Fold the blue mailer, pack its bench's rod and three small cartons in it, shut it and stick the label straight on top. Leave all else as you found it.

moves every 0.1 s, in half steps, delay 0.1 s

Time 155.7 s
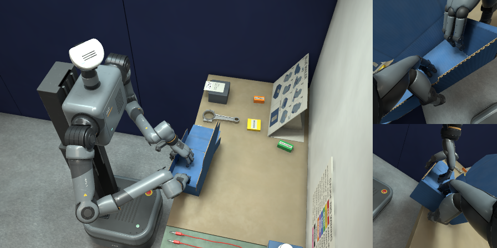C550 R481892478502600505532495594046t517525623i527588624m506587624r484585621e391839424 L481895518486599504406486532065t517494623i527411625m506414624r484418621e413860596

Rr500500499
R502500498r500499500
R502498498t500501500r500499501
R502498498t500501500
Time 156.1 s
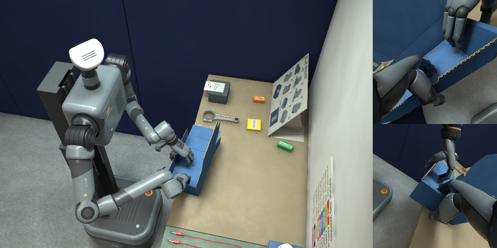C550 R481891478502600505532495594045t517527623i527588624m506588625r484586620e391839424 L481895518486599504406486532065t517494623i527411625m506414624r484418621e413860596

R502498500t500501500m500500499r500499500
Rt500501500r500500499
Rt500501500
Rt500501500
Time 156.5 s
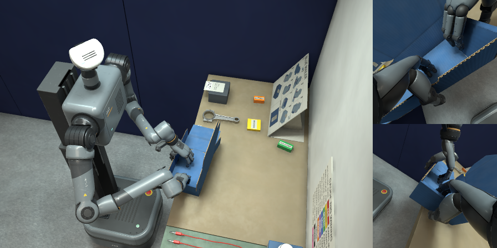C550 R481891478502600505532495594044t517528623i527588624m506588624r484586621e391839424 L481895518486599504406486532065t517494623i527411625m506414624r484418621e413860596

Rt500502499i500495500m500498500r500499500
Rt501511497i499490500m500495500r500497501
R502500498t502520493i499484500m500492500r500496501
Rt502522491i499483499m500492499r500495500
